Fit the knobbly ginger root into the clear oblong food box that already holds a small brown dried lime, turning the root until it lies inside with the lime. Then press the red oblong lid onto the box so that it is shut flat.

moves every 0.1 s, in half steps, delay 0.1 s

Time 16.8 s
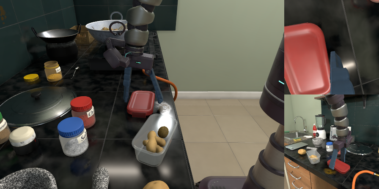C531 R484598406484599496402485513116e528470406

R503508500
R502500499
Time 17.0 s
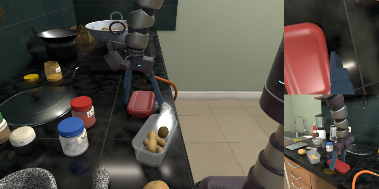C531 R484599406484599496402485513116e528471406

R502496499
R502496499500500500468
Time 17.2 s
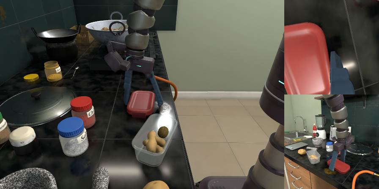C531 R484599406484599496402485513116e528471406

hold
hold
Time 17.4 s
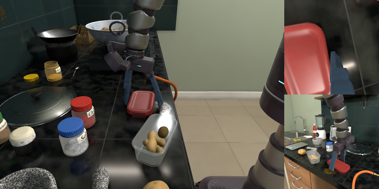C531 R484599406484599496402485513112e528471406

hold
hold
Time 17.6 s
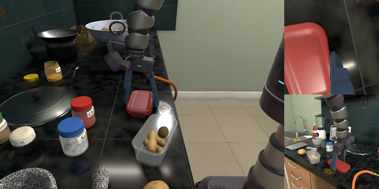C531 R484599406484599496402485513099e528471406

hold
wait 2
R503476500
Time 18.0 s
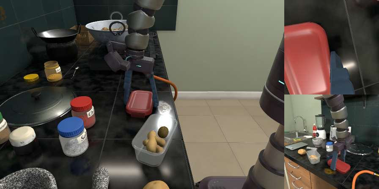C531 R484599406484599496402485513099e528471406

R502452499
R505432493
